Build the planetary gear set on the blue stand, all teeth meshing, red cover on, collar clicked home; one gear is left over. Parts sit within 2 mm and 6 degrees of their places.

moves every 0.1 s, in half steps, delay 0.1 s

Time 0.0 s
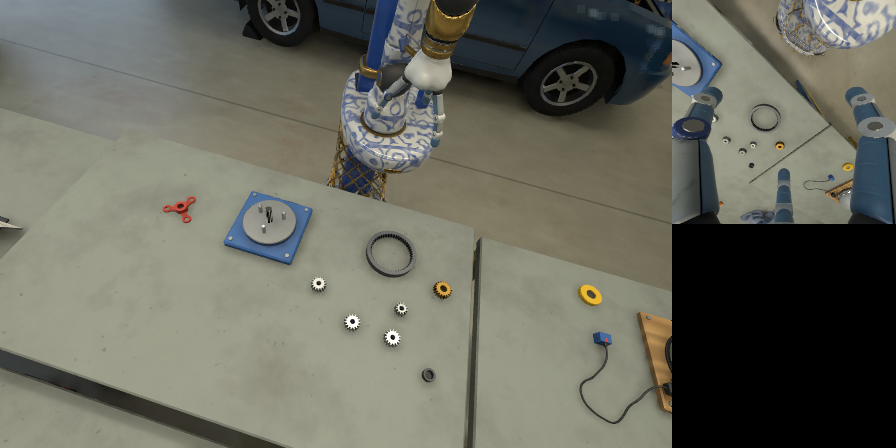C556 R552617399500600501600500498142t500418647i571541647m429541647e557561480

hold
B503501495
B511503483
B522505468
B531506454
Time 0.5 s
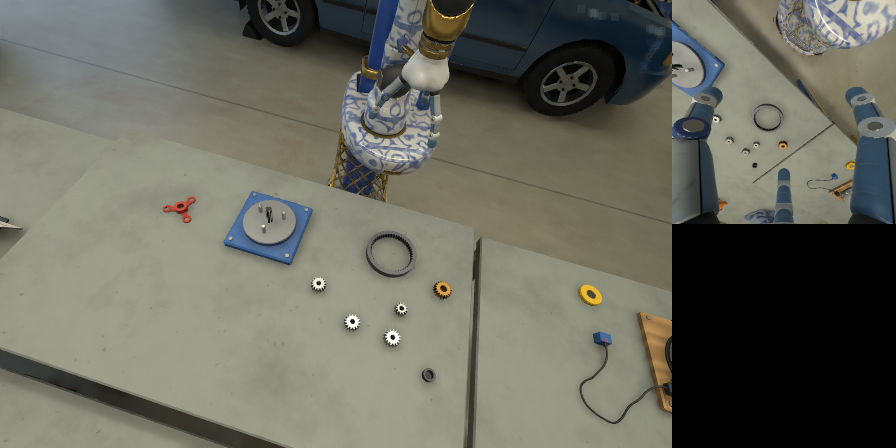C556 R550617397500600500600500495142t500418647i571541647m429541647e557561479

B537507445
B540508441
B538507444
B531506453
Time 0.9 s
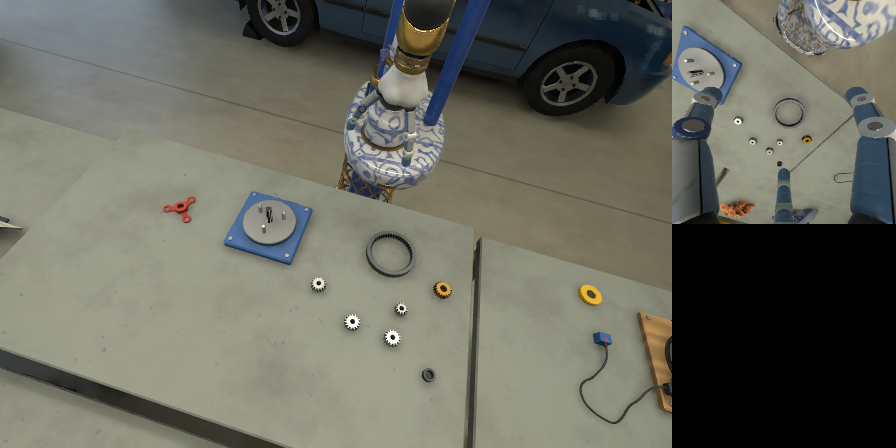C556 R535618382500600501597500477142t500418647i571541647m429541647e555561461

B523505465
B512503481
hold
hold
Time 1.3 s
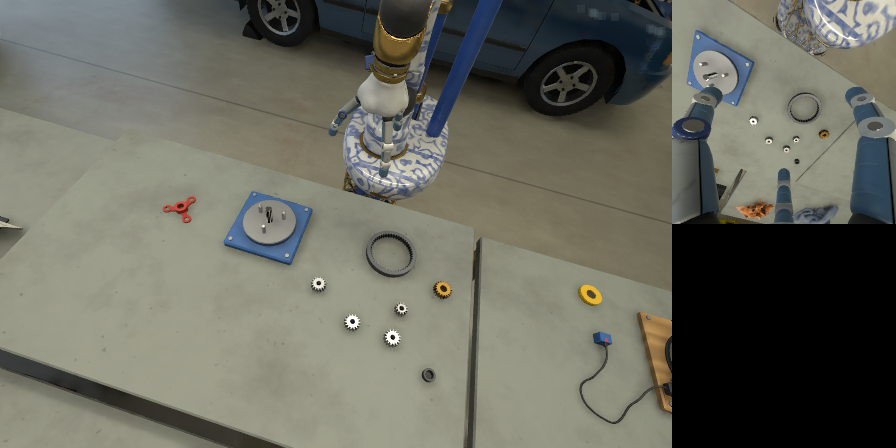C556 R528618378500600501596500471142t500418647i571541647m429541647e554561455

hold
hold
hold
R507508496t500501500i499500500m501500500
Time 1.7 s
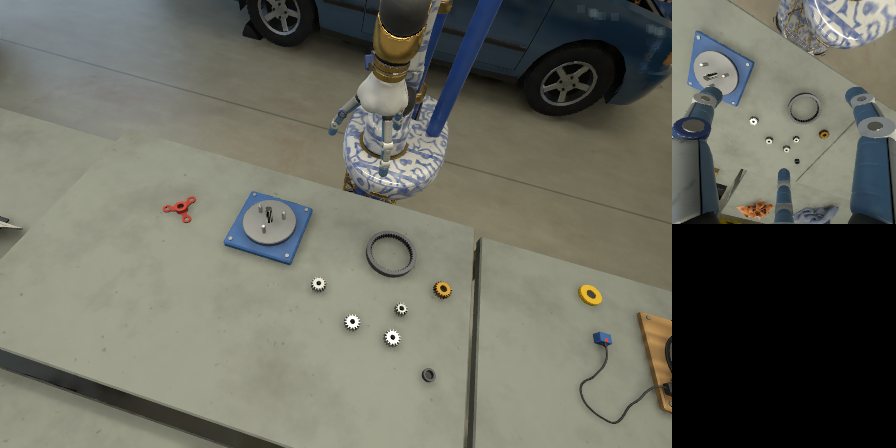C556 R528617378500600501596500471142t500418647i571541647m429541647e554561455

R516518486t500507500i494497500m506497500
R528532476t500512500i490494500m510494500
R540542468t500511500i491494500m509494500
R551554458t500509499i491495499m509495499
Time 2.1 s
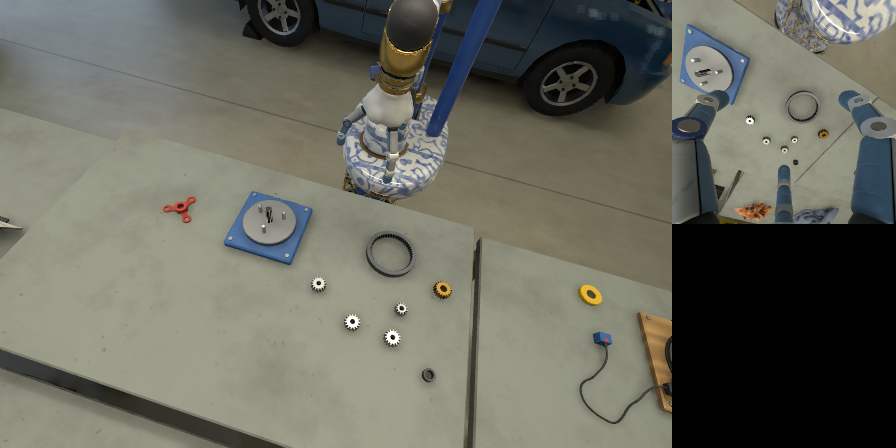C556 R532622375500600501596500471129t500428647i563536647m437536647e554561453

R557562451t500506500i491495500m509495500
R561568450t500505500i490495500m510495500
R563570449t500505500i490494500m510494500
R563568447497498499500t500507500i490494500m510494500
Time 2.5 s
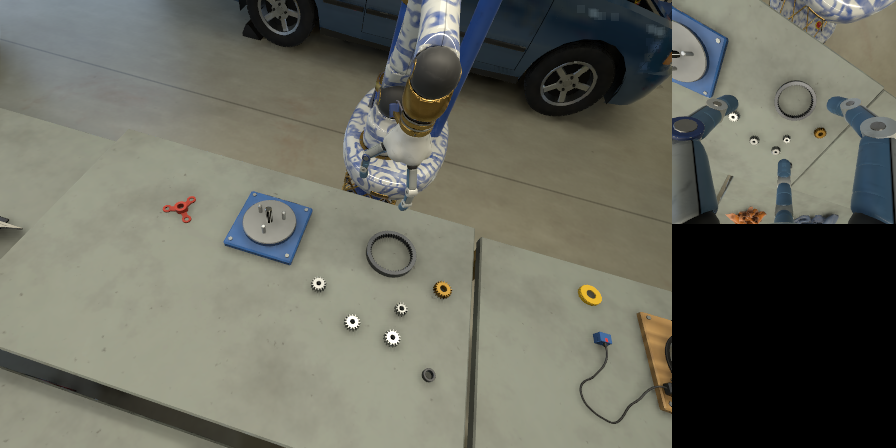C556 R546638363500600501596501471103t500437647i550529647m450529647e556562443

R563568447t500508500i490494500m510494500
R563568449t500508500i490494500m510494500
R563568449t500508500i496498500m504498500
R563568447t500508500i496497500m504497500
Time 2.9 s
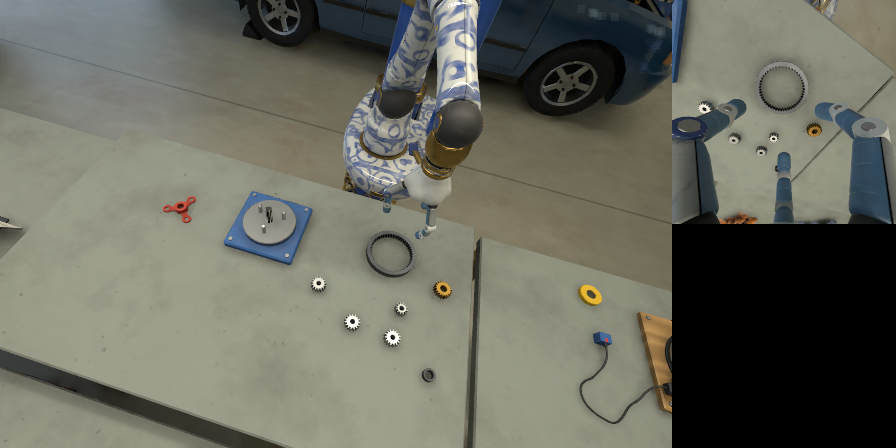C556 R557650354500600501596500472082t500446647i540523647m460523647e558565434

R563568447t500508500
R564570447t500502500i495497499m505497499
R563570447t500514498i480489495m520489495
R561568450t500504500i500501500m500501500
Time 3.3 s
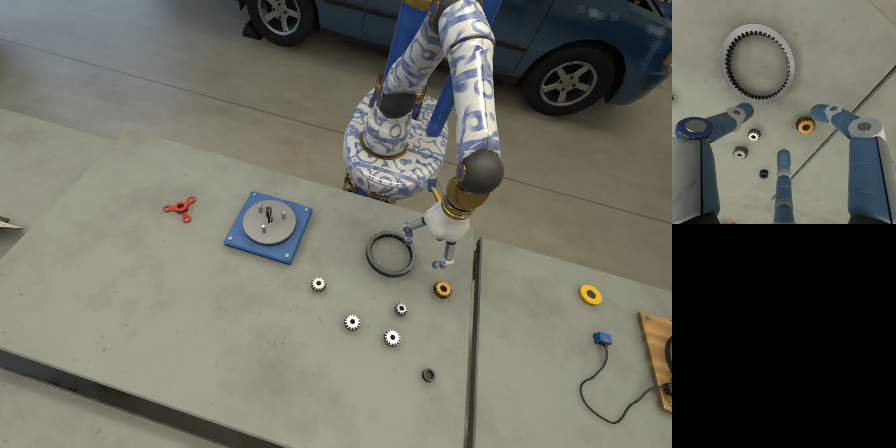C556 R572667342500600501596501472063t500455646i532518646m468518646e563572416

R557566451t500502500i505503501m495503501
R549560458
R539552466
R527538478
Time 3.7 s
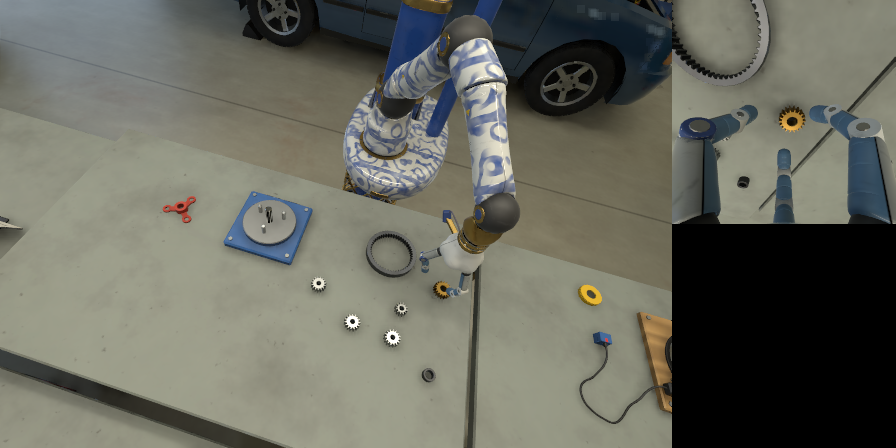C556 R581678334500600501596501472068t500458646i536521647m464521647e567579407

R515528487497498499500
R504514494
hold
R500498500
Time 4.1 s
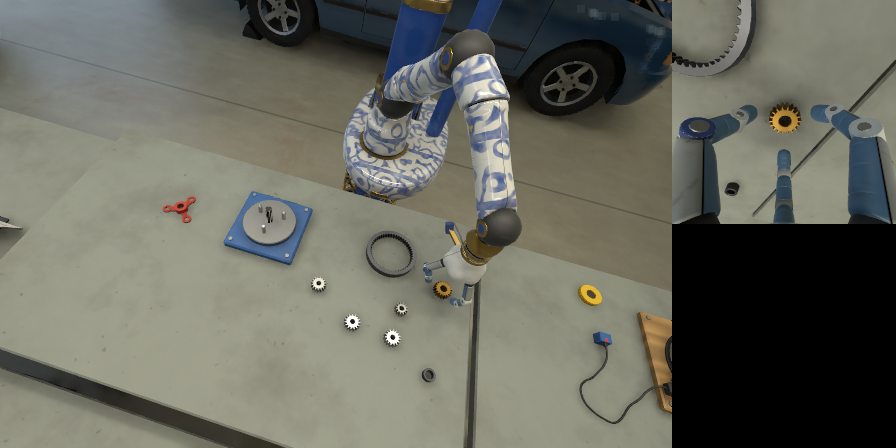C556 R584683331500600500596500472069t500458646i537521647m463521647e569583402

hold
R500500500
hold
hold
R497500499
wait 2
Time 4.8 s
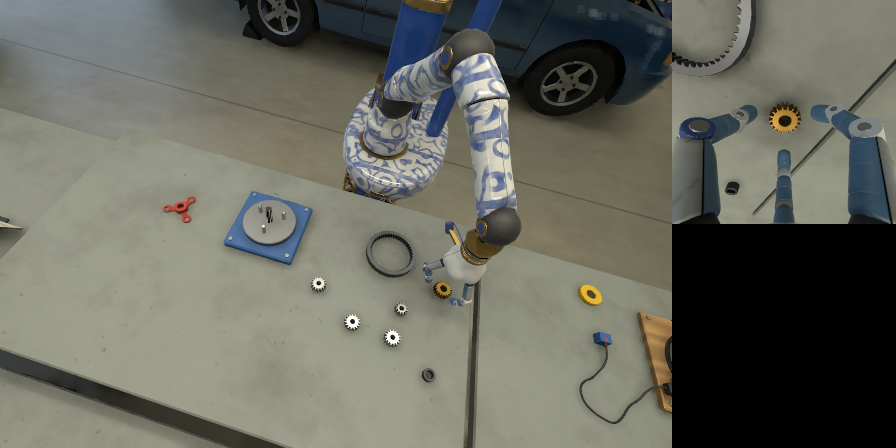C556 R584683331500600500596500472069t500458646i537521647m463521647e569583402

R500498500
hold
R502504499t500505500i496497500m504497500
R504512501
R504518501t500505500i496498500m504498500
R503524501t500505500i495498500m505498500
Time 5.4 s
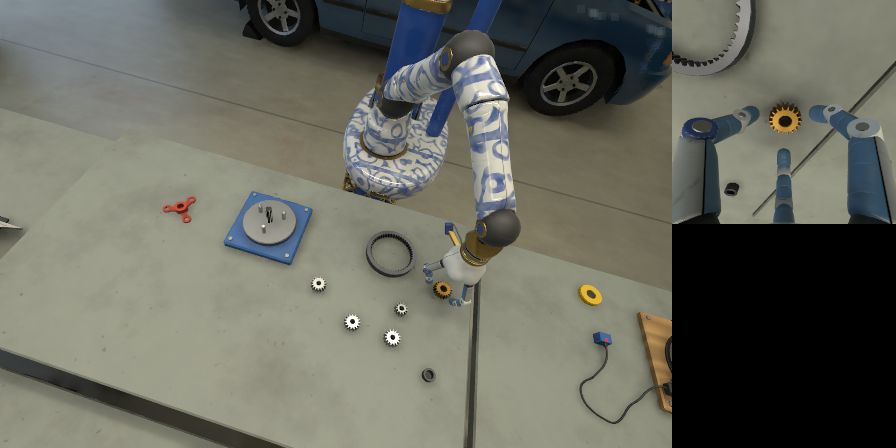C556 R585685331500600500596500472061t500462646i534519647m466519647e570583402

R501524502t500505500i495498500m505498500
R500518500t500505500i496497500m504497500
R500510500t500505500i496497500m504497500
Rt500505500i496497500m504497500
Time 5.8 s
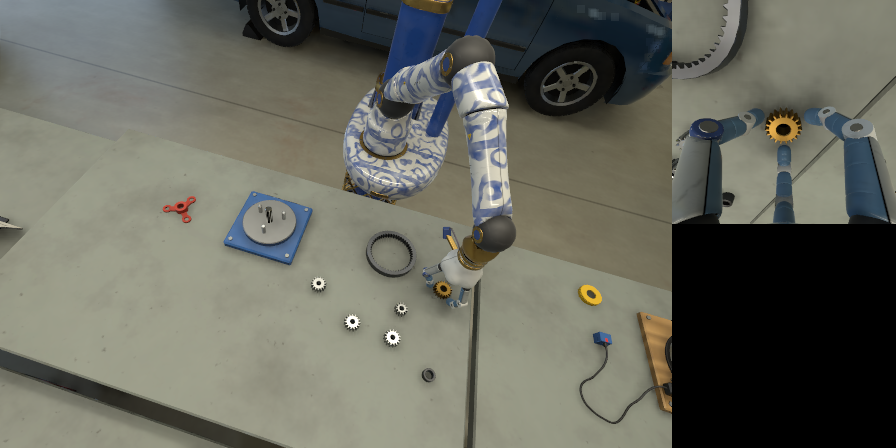C556 R585689331500600500596500472050t500468646i529517647m471517647e570585400

Rt500505500i496498500m504498500
Rt500505500i495498500m505498500
Rt500499500i495498500m505498500
Rt500501500i499500500m501499500
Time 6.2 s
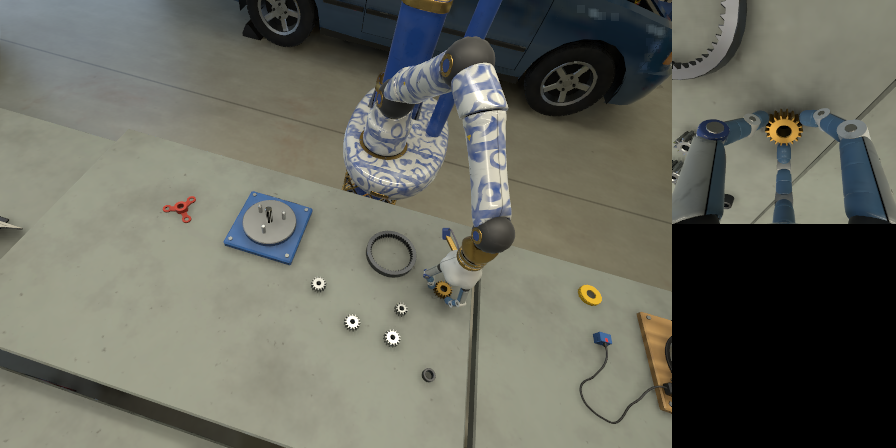C556 R585689331500600500596500472041t500472647i525514647m475515647e570585400

Rt500507498i492495497m508495497
Rt500514495i485491493m515491493
Rt500518492i480488489m521488489
R500492500t500514494i483490492m517490492
R500478500t500511496i487491494m513492494e506492511
R494458502
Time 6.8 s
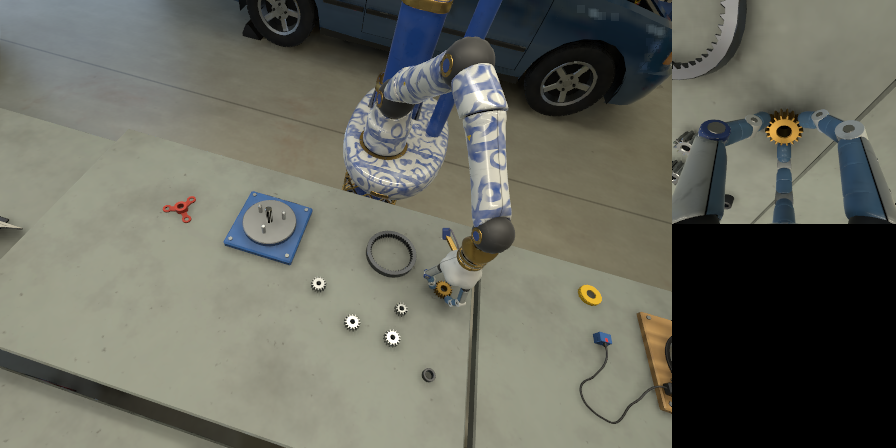C556 R585689331500600500596500472037t500474646i523514646m477514646e570585400

R487440506
R465434514t500512496i486491494m514491494
R438442523t500514494i484490492m516490492
R413458531500498500500t500516493i482488491m518489491
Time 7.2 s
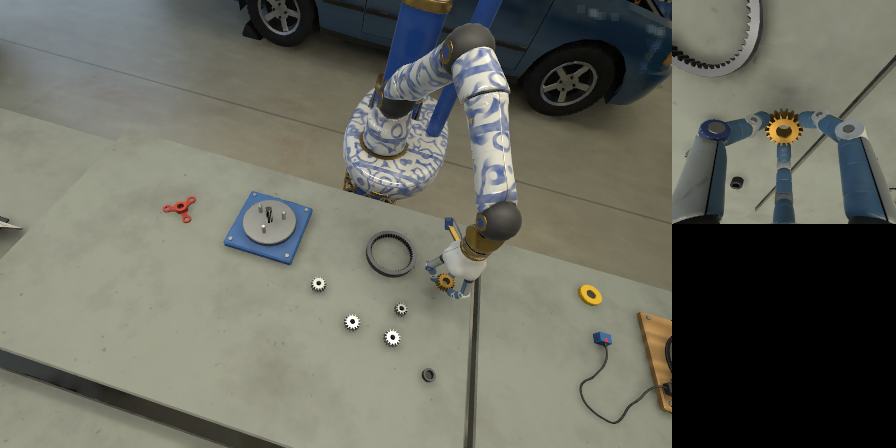C556 R582678332500600500596500472037t500473646i523513646m477513646e568580405

R398472536500494500500t500517493m519489491
R393480540
R391482541501494502500
R391484539501494502500
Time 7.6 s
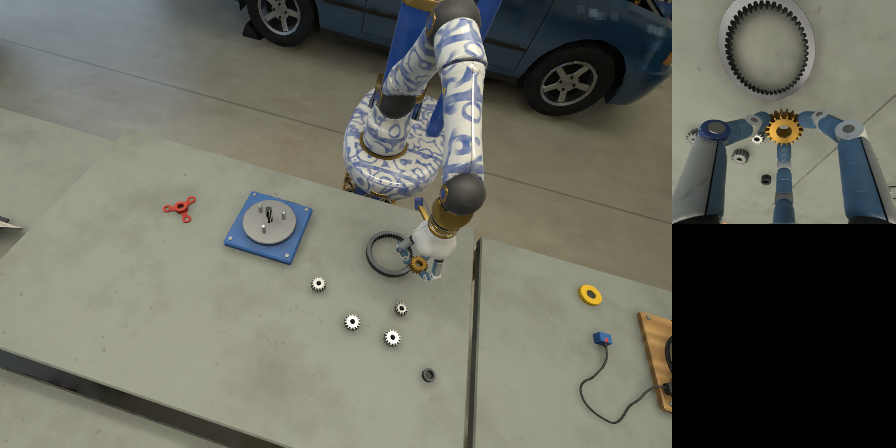C556 R559671341501600499597499475037t500474646i523513646m477513646e558572416

R391484539500494500500
R391486539502494499500
R391486539503494501500
R393484538501494502500
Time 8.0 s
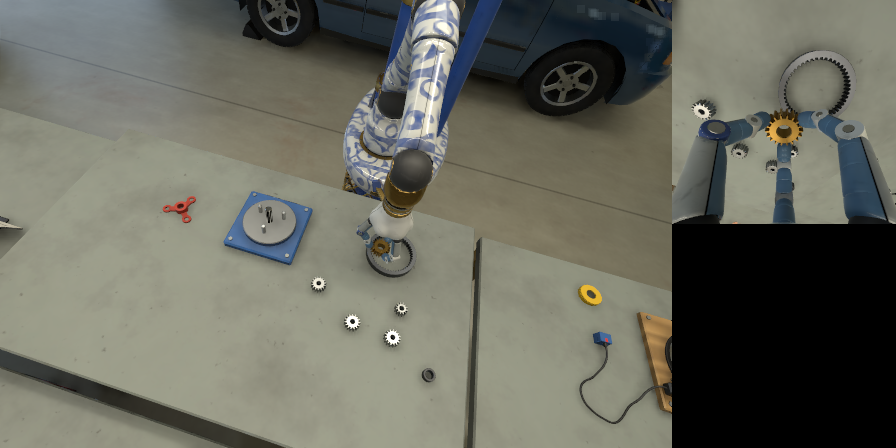C556 R536668349501600499598499480037t500474646i523513646m477513646e551569422

R393484540501494502500
R391484541501494502500
R393486538500494500500
R393486538500494500500
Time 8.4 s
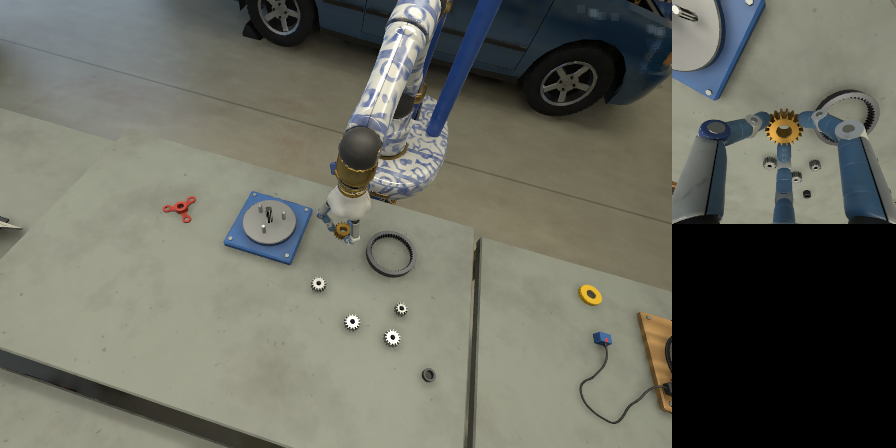C556 R514665357501600499599499484037t500474646i523513646m477513646e544568425

R391484539
R393484538501496502500e472506497
R393488540501494502500e470510493
R400494536
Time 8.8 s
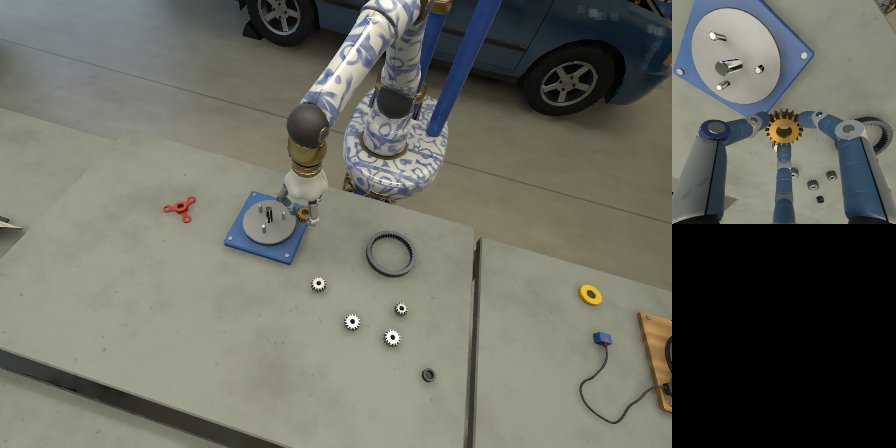C556 R491662366501600499599499488037t500474646i523513646m477513646e538570425

R413502531500498500500i482487490m518488491
R436512524
R463520515
R483516506499500503500
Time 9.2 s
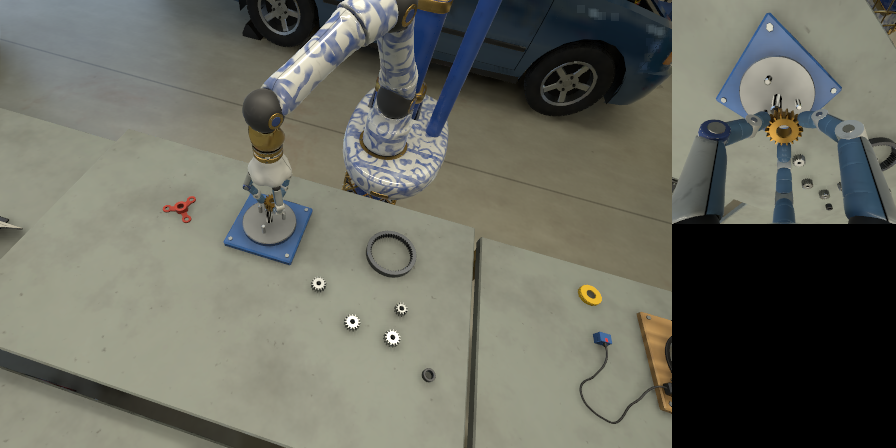C556 R476663371502600499599498490037t500474646i523513646m477513646e532572423

R494508502
hold
hold
hold
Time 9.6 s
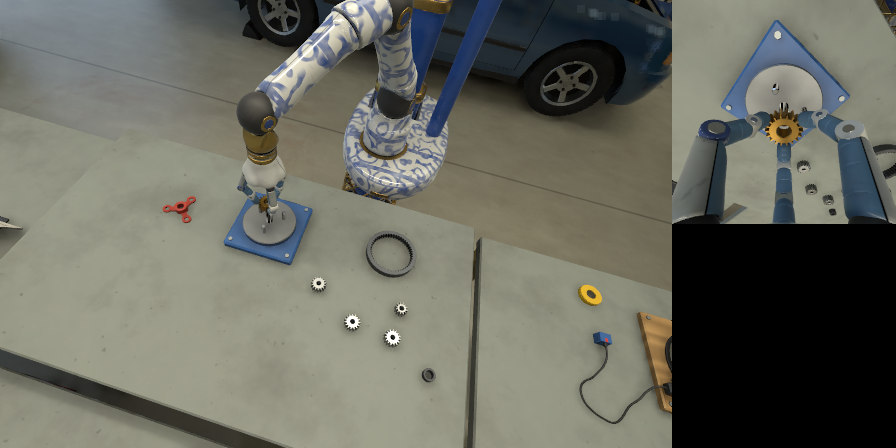C556 R474666372501600499599499490037t500474646i523513646m477513646e531573423

hold
R503500501
hold
hold
R500498500
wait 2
R501500496503500501500
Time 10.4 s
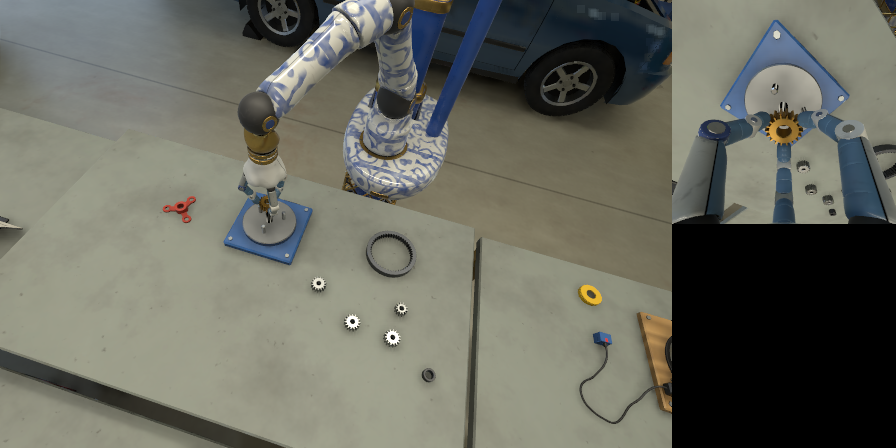C556 R474666372501600499599499490037t500474646i523513646m477513646e531573423

R502504493503500503500
R500506494
R499508498
R500512500
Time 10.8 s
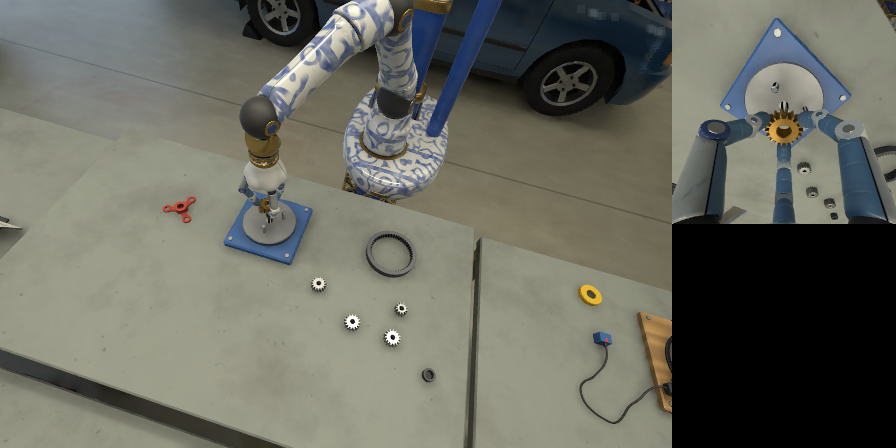C556 R474667371500600500599500490037t500474646i523513646m477513646e531573422

R500516500
R500522500
R500530500
R500534500
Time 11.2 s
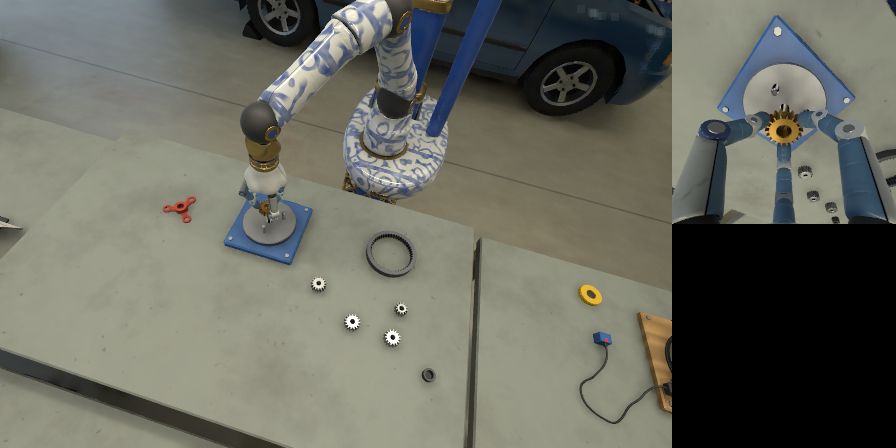C556 R474670371500600500599501490037t500474646i523513646m477513646e530574421

R500532500i482487491m517487491
R500528500
R500524500
R500518500
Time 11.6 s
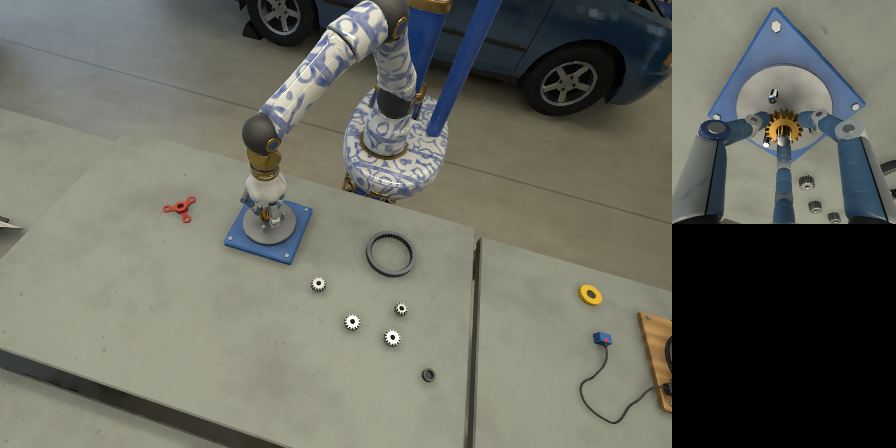C556 R474677371500600500599500490037t500474646i523513646m477513646e528576419

R500512500
R500508500
R500506500
hold
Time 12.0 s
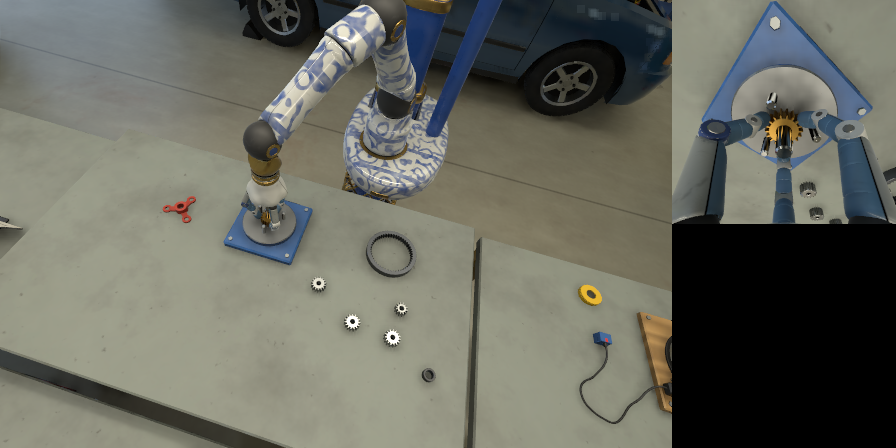C556 R474680371499600500599501490037t500474646i523513646m477513646e528577418

hold
Rt500513495i487489494m513490494
R500496500t500504498i495496498m505497498
R500484500t500499500i501500500m499500500
R500468500t500499500i501501500m499501500
R500446500t500499500i501501500m499501500
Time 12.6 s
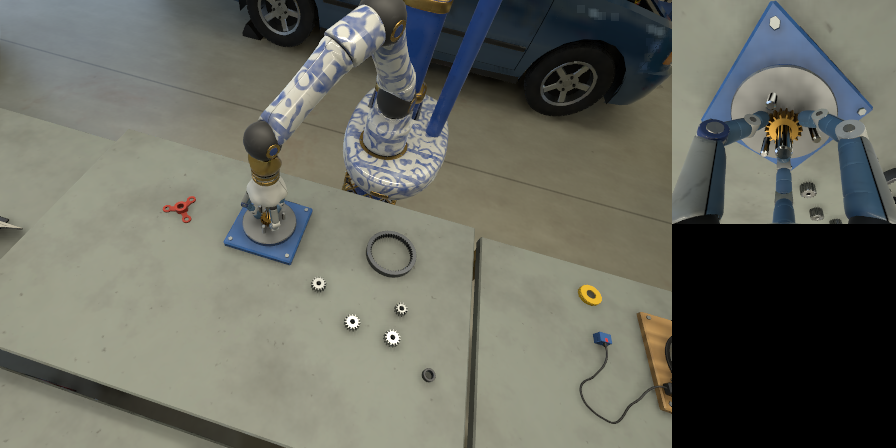C556 R474679371500600500599501490040t500472646i525513646m476514646e528576419

R502430499t500498500i501501500m498501500
R509430490t500494500i505503500m495503500
R520444477500502500500t500490500i509505500m491505500
R538468456501508497500i508505500
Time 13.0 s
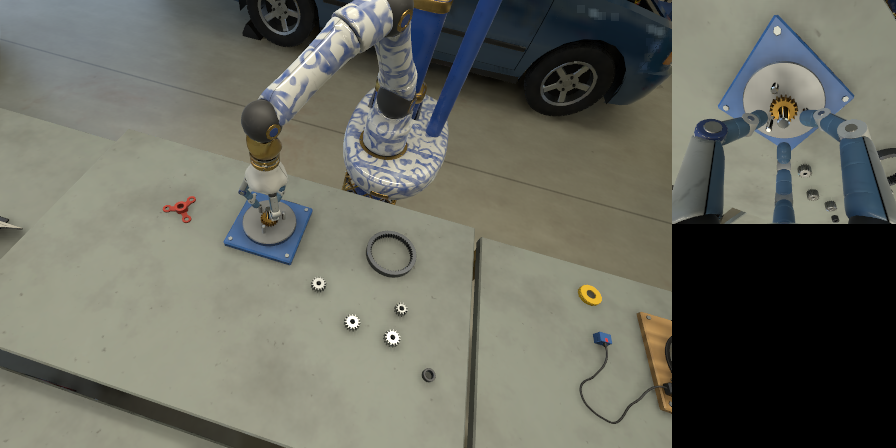C556 R475665370499600500599501490048t500468647i527515646m473516646e532573422

R554490435501512497500
R565510423500516500500t500498500
R571522417500518500500
R575528416499520498500e525524449
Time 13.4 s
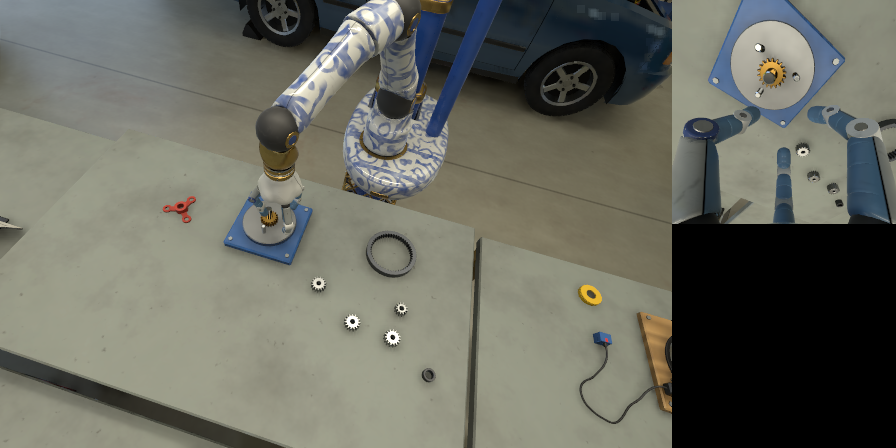C556 R487664356499600500598501480062t500461647i534519646m466519646e535576415

R573528414497520499500
R573528414498520501500
R573528414498522501500
R573530416499522498500
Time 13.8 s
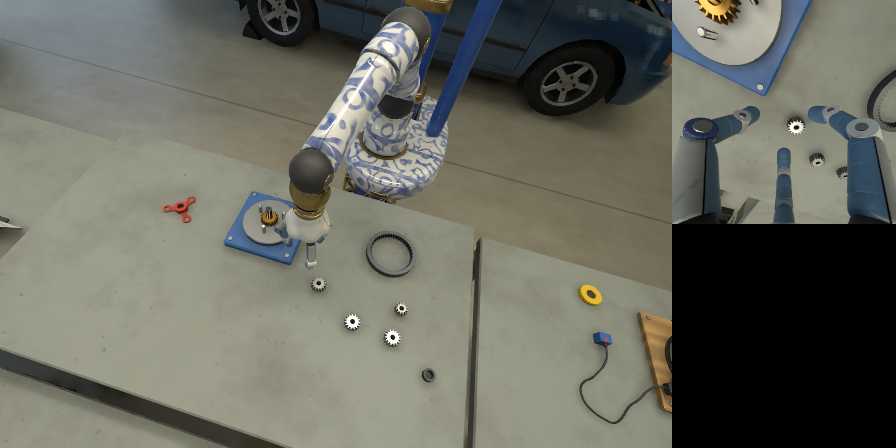C556 R500669340500600501595501468063t500461647i534520646m466519646e539580407

R573530416497520499500
R571530417498518501500
R568528420498518501500
R562528428497514499500
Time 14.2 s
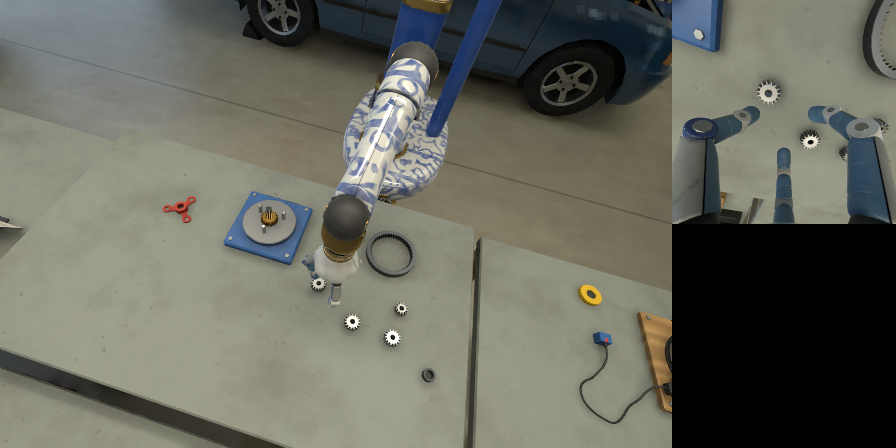C556 R517676321499600501588501453063t500461647i534520646m466519646e545593393

R552530440497510499500
R535526459
R520522477
R507512489
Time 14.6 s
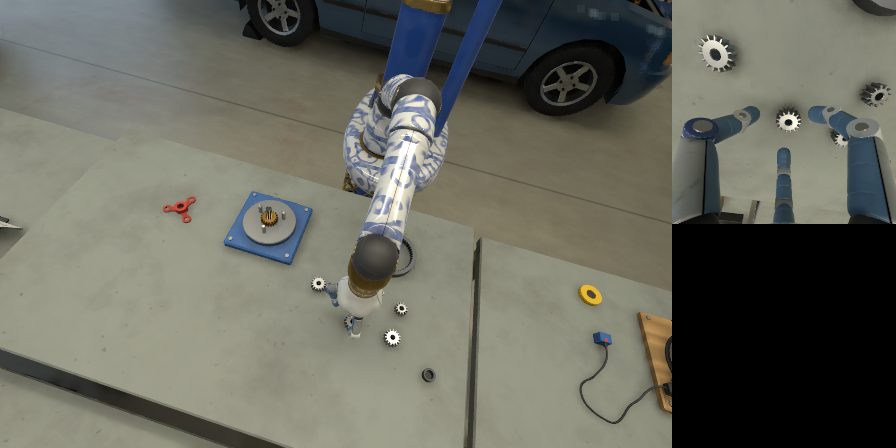C556 R527682310500600500585500447063t500461647i534520646m466519646e548601386

hold
hold
hold
hold
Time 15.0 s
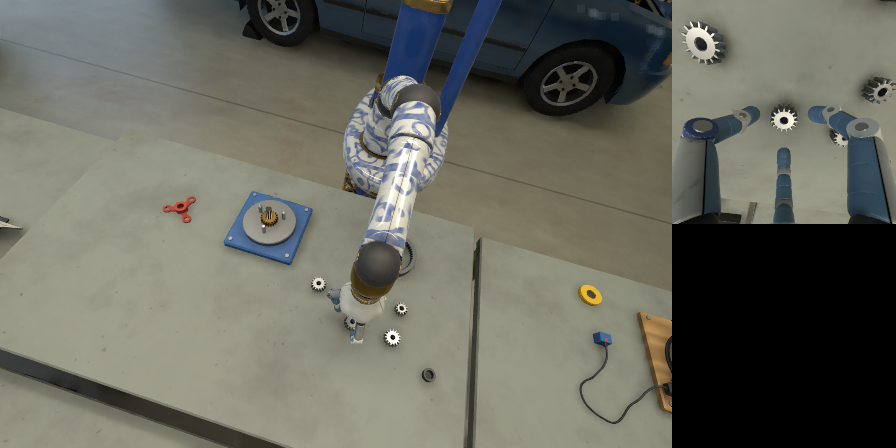C556 R527683309500600500585500447063t500461647i534520646m466519646e548602386

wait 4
R500508500t500505500i496498500m504498500
R500516500500502500500
R500524500t500505500i496498500
R500526500t500505500i496498500m504498500
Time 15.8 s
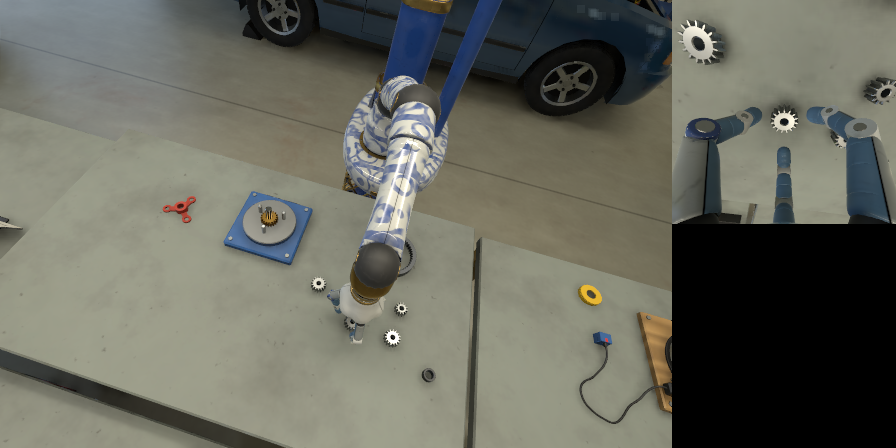C556 R527685309500600500585500447057t500464647i532518646m469518646e548602385

R500522500t500505500i496498500m504498500
R500516500t500505500i496498500
Rt500505500i496498500m504498500
Rt500505500i496498500m503498500
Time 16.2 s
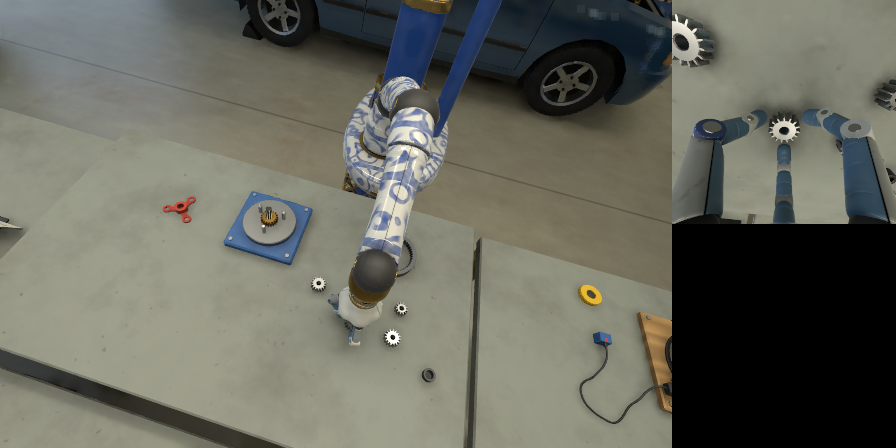C556 R527690309500600500585500447045t500471646i527516646m473516646e548604384

Rt500505500i496498500m503498500
Rt500505500i496497500m503498500
Rt500505500i496497500m503498500
Rt500499500i496497500m503498500
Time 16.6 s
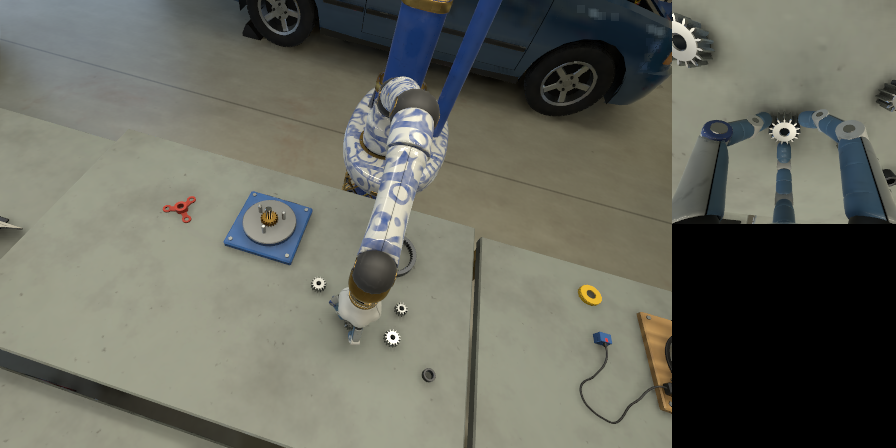C556 R527690309500600500585500447036t500476647i523514646m476514646e548604385

Rt500501500i500499500m500500501
Rt500507497i492495496m507496497
R500498500t500514494i485491492m514492493
R500486500t500518492i480488489m520488489
R499470503
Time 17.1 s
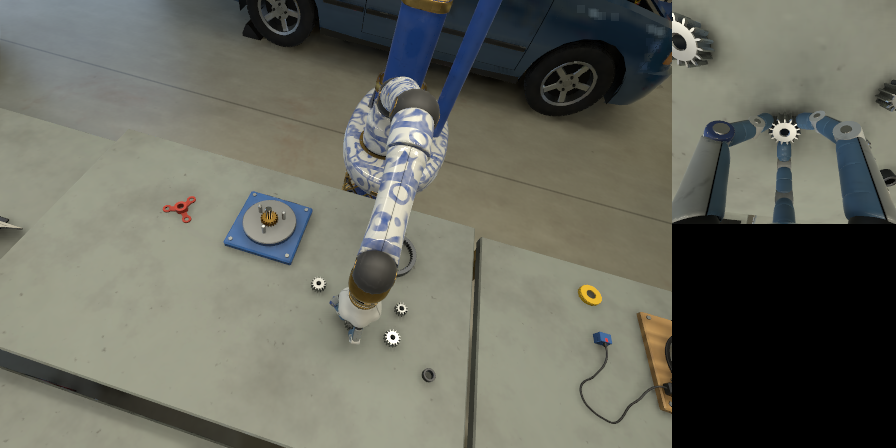C556 R527689309500600500585500447030t500478646i520512646m479512645e548604385

R494448506m517489492
R486436515t500516493
R467432532500504500500i482488491
R448440551500508500500e489450537
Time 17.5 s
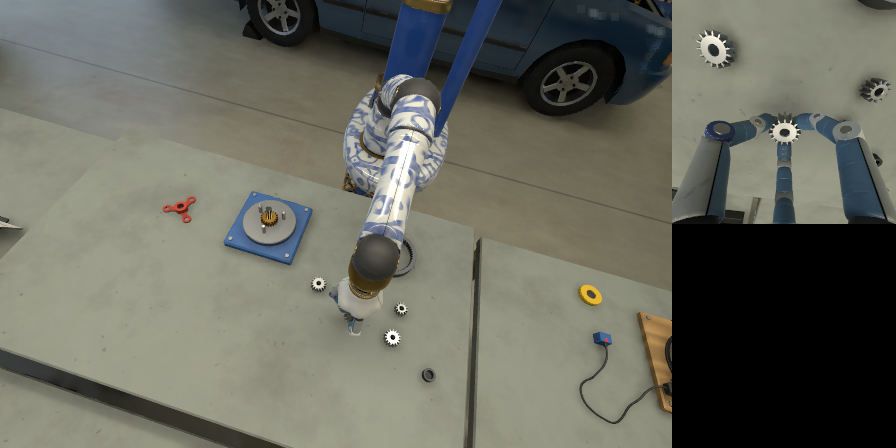C556 R525679311500600499584500446030t500478646i520513646m479512646e547600387

R432454567502510499500e485448543
R424464574502510499500e480450547
R422472575500512500500e477456546
R419474578500512500500i483487491m517489491
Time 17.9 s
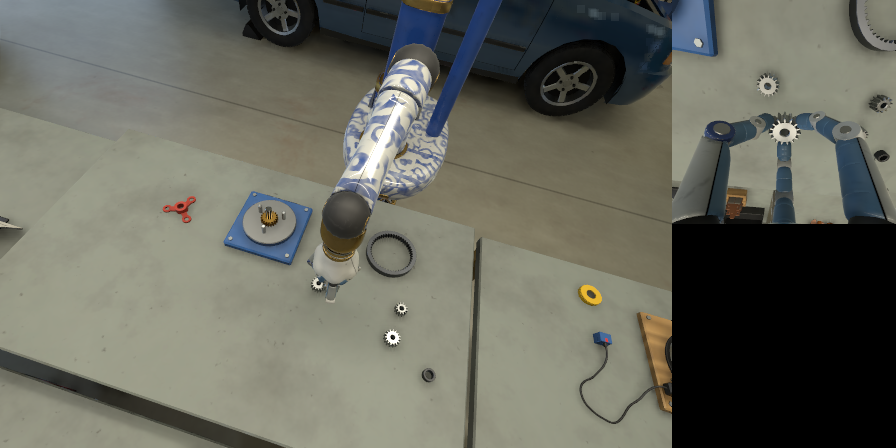C556 R511670324500600499580499440030t500478646i520513646m479512646e544589396

R420474577500512500500
R420474577500512500500
R420474577503512501500
R419474578503512501500
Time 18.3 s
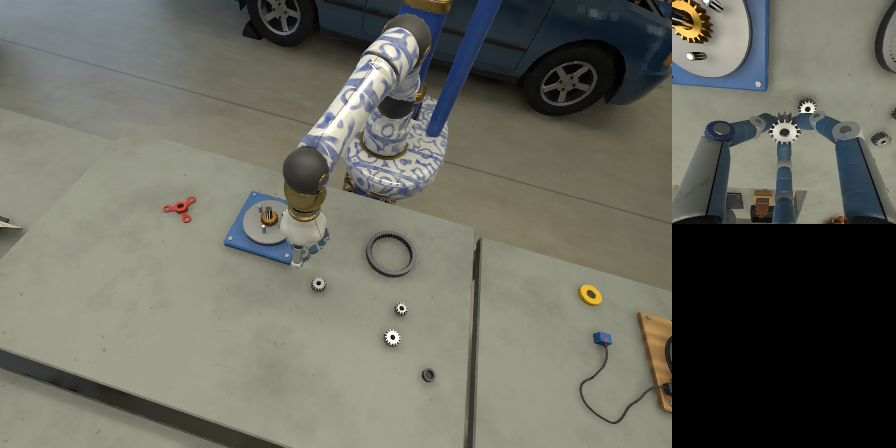C556 R492664343500600498574499433030t500478646i520512646m480512646e538580408

R422478575500512500500
R424482574500512500500
R431498565500510500500
R442514553
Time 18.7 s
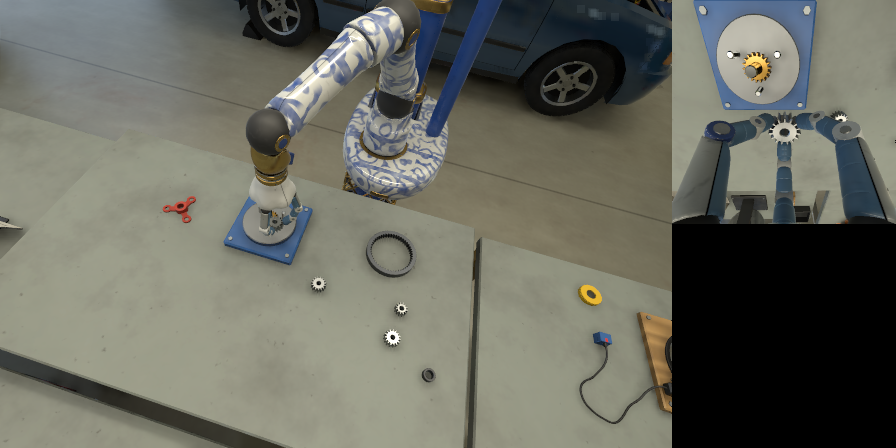C556 R478660356500600498569499427030t500478646i520512646m480512646e534577413

R463536535502504499500i483486490m516488491
R481550519
R494548506
R499534503
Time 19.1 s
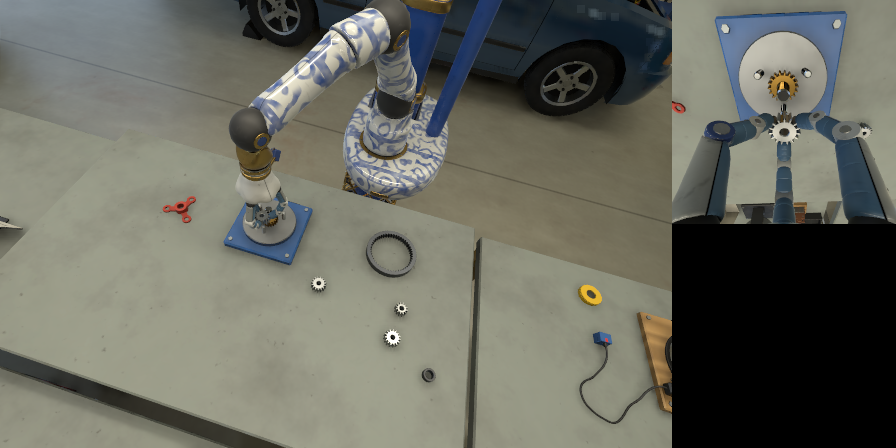C556 R471669363501600499567499426030t500478646i520512646m480512645e529578414

R500518500
hold
hold
hold
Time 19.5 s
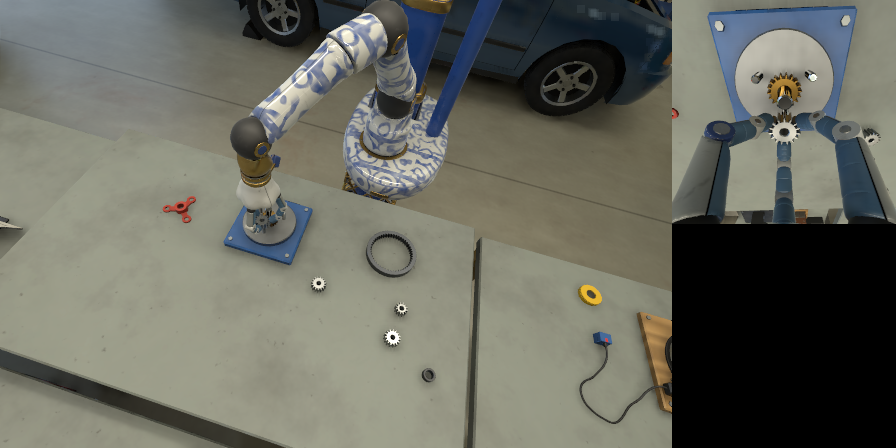C556 R471672363500600499567499426030t500478646i520512646m480512645e529579413

R502498499501500502500
R501502497505500503500
R501504497
R501508497504500501500
R502510499e505506490
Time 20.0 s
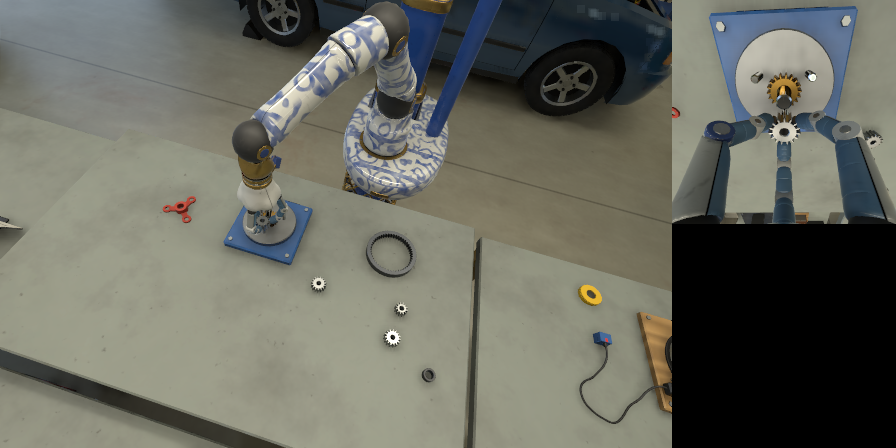C556 R471673362499600501567501426030t500478646i520512646m480512645e529580412

R500510500i484486490m515487491e503504491
R500510500
R498510501
R500512500
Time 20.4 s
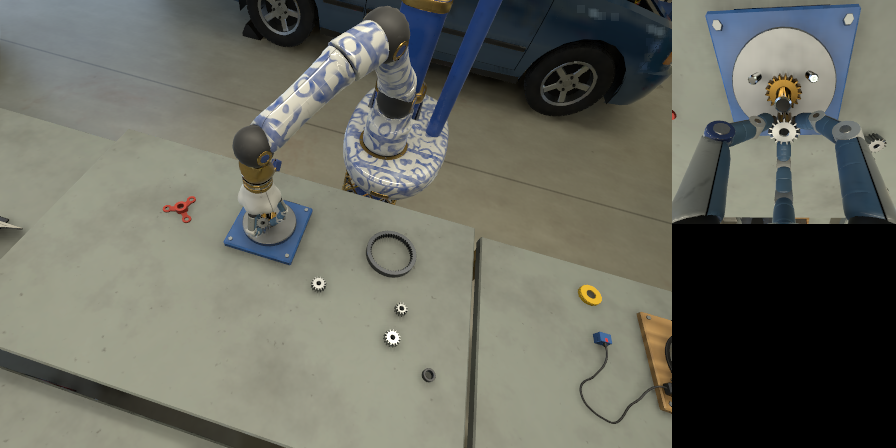C556 R471675362499600502567502426030t500478646i520511646m480511645e529581410

R500510500
R500510500
R500510500
R500510500
